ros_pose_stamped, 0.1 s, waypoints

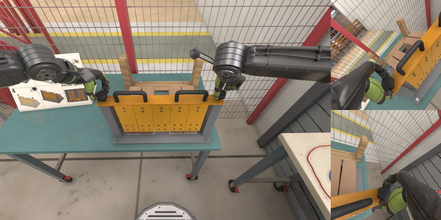R 503 -205 302, 1 -1 -100, 77 -64 1, 38, tips 14 21 124, 24 74 126, 6 75 125, -10 40 59, -21 40 53. L 494 244 301, 1 0 -100, -96 29 -1, 39, tips 15 -21 124, 24 -75 126, 6 -75 125, -10 -41 56, -21 -41 52. Base. Head 0 50. Camera 101 1 683, 64 0 -77, 0 -100 0
right_pose: {position: {x: 0.5033, y: -0.2049, z: 0.3019}, orientation: {x: 0.905, y: 0.426, z: 0.002, w: 0.005}}
right_gripper: {position: 0.0381}
right_thumb: {thumb_x: 0.0145, thumb_y: 0.0214, thumb_z: 0.1239}
right_index: {index_x: 0.0244, index_y: 0.0739, index_z: 0.1256}
right_middle: {middle_x: 0.0063, middle_y: 0.0750, middle_z: 0.1252}
right_ring: {ring_x: -0.0097, ring_y: 0.0403, ring_z: 0.0586}
right_little: {little_x: -0.0211, little_y: 0.0397, little_z: 0.0531}
left_pose: {position: {x: 0.4945, y: 0.2440, z: 0.3012}, orientation: {x: -0.594, y: 0.804, z: 0.000, w: 0.004}}
left_gripper: {position: 0.0387}
left_thumb: {thumb_x: 0.0152, thumb_y: -0.0210, thumb_z: 0.1243}
left_index: {index_x: 0.0237, index_y: -0.0748, index_z: 0.1255}
left_middle: {middle_x: 0.0063, middle_y: -0.0745, middle_z: 0.1252}
left_ring: {ring_x: -0.0102, ring_y: -0.0415, ring_z: 0.0564}
left_little: {little_x: -0.0215, little_y: -0.0412, little_z: 0.0516}
base: {forward: 0.0000, left: 0.0000, turn_left: 0.000}
head: {pan: 0.000, tilt: 0.872}

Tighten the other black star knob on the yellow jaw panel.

right_pose: {position: {x: 0.5033, y: -0.2046, z: 0.3038}, orientation: {x: 0.960, y: 0.279, z: 0.001, w: 0.005}}
right_gripper: {position: 0.0237}
right_thumb: {thumb_x: 0.0167, thumb_y: 0.0403, thumb_z: 0.1191}
right_index: {index_x: 0.0229, index_y: 0.0626, index_z: 0.1234}
right_middle: {middle_x: 0.0061, middle_y: 0.0645, middle_z: 0.1221}
right_ring: {ring_x: -0.0097, ring_y: 0.0413, ring_z: 0.0566}
right_little: {little_x: -0.0211, little_y: 0.0407, little_z: 0.0511}
left_pose: {position: {x: 0.4950, y: 0.2439, z: 0.3011}, orientation: {x: -0.461, y: 0.887, z: -0.004, w: 0.007}}
left_gripper: {position: 0.0242}
left_thumb: {thumb_x: 0.0162, thumb_y: -0.0406, thumb_z: 0.1193}
left_index: {index_x: 0.0227, index_y: -0.0656, index_z: 0.1234}
left_middle: {middle_x: 0.0063, middle_y: -0.0654, middle_z: 0.1229}
left_ring: {ring_x: -0.0100, ring_y: -0.0433, ring_z: 0.0556}
left_little: {little_x: -0.0212, little_y: -0.0414, little_z: 0.0511}
base: {forward: 0.0002, left: -0.0003, turn_left: 0.001}
head: {pan: 0.009, tilt: 0.868}
